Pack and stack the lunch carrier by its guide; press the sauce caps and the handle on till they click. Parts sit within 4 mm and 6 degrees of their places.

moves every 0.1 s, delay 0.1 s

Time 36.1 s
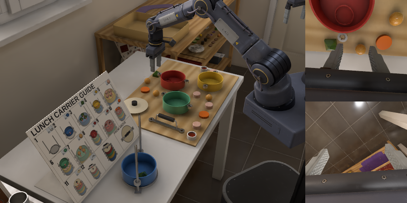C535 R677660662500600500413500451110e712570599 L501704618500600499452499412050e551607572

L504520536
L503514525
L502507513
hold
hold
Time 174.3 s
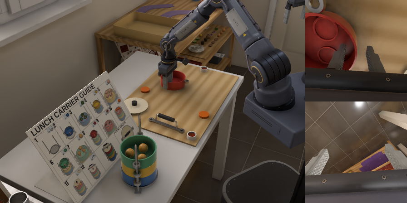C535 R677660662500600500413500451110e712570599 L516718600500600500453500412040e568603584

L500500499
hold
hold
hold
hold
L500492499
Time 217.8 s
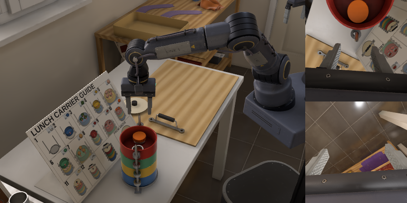C535 R676660662500600500413500451110e711570599 L487673489500600501400500502059e563594481

L502516553500498500500
L502517551
L502518550500498500500
L502519550
L502520551501499500500e479511517
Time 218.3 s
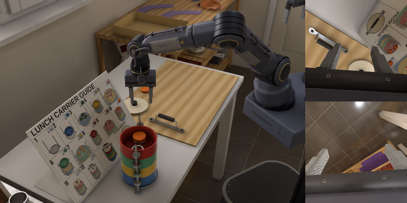C535 R676660662500600500413500451110e711570599 L487682518500600500400500499059e554597487

L501520549500498500500
L502519549
L502521550500499500500e475524516
L502521549501498501500e476526518
L502521550e476529521
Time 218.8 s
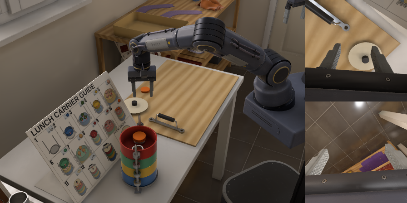C535 R676660662500600500413500451110e711570599 L488694545501600500400501496059e541606497

L502520549500499500500e476532523
L502521549500498500500e476537525
L502522549e479539528
L502522550500498501500e482538534
L502520549e486536536
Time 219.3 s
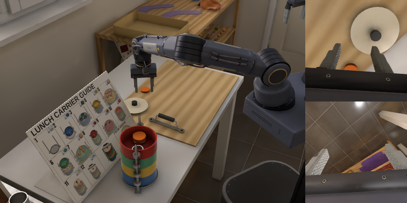C535 R676660662500600500413500451110e712570599 L488707573501600500400501493059e529624510

L502520548500499500500e490535539
L502518543e495528537
L502513534
L501507521
L501502508
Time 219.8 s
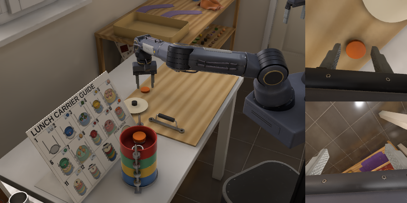C535 R676660662500600500413500451110e712571599 L488717597501600500400501491059e524641530

hold
L501499499
hold
Le501496501
Le502488505
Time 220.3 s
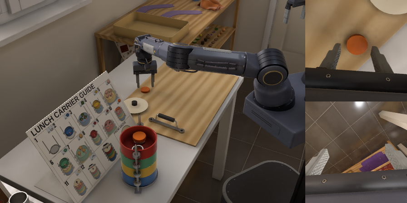C535 R676660662500600500413500451110e712571599 L488718599500600500400500491059e524641532

L500499500e503485507
Le503486507
hold
hold
L501499499
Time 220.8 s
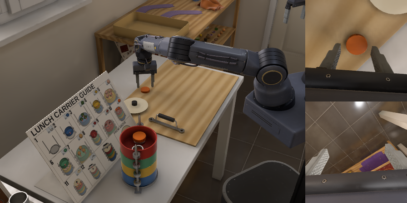C535 R676660662500600500413500451110e712570599 L488718599500600500400500491059e525635535

hold
hold
L501500500
L500506499
L500513499500500501500e498515498
L500514499e498517497
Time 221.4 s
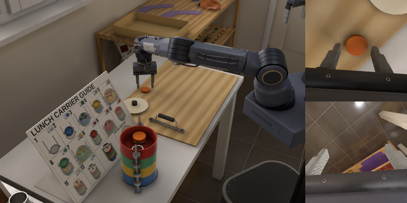C535 R677660662500600500413500451110e712570599 L488720599500600500400500491059e525636535

L500509499e498514499
L500504499
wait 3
L501499500500500500478
hold
hold
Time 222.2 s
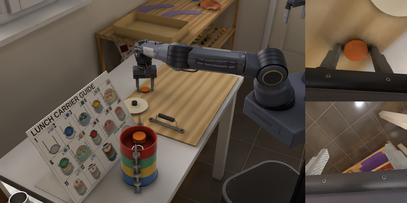C535 R676660662500600500413500451110e712570599 L488724599500600500400500491059e524642534

hold
hold
hold
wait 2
L501492499e500499498
L501480499e500498494
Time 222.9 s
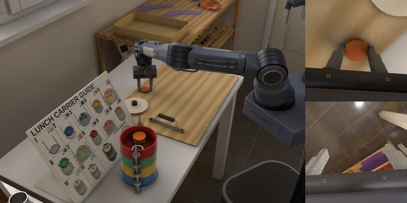C535 R676660662500600500413500451110e712570599 L488724599500600500400500491045e524642534

L501467494e501488489
L500456486e502478484
L500452477
L500455468
L500461462
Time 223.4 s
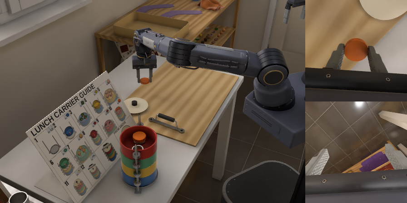C535 R676660662500600500413500451110e712570599 L488706594499600500400499491045e525633526

L500465457
L500470455
L500473454
L500475453
L500477451
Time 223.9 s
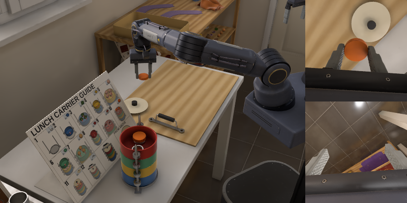C535 R676660662500600500413500451110e712570599 L487688570499600500400499491045e531619506

L500479449500499500500
L500481449
L500483449
L500484448
L500485446
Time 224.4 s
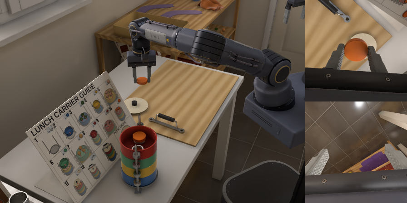C535 R676660662500600500413500451110e712570599 L487677543499600500400500490045e543610489

L500487447
L500488446
L500489446
L500490447
L500491446
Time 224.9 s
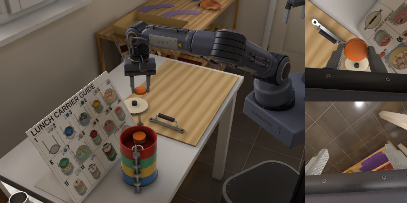C535 R676660662500600500413500451110e711570599 L487670514500600500400500490045e555605476

L500492446
L500494447
L500495445
L500496445e508502492
L500498447e505503494
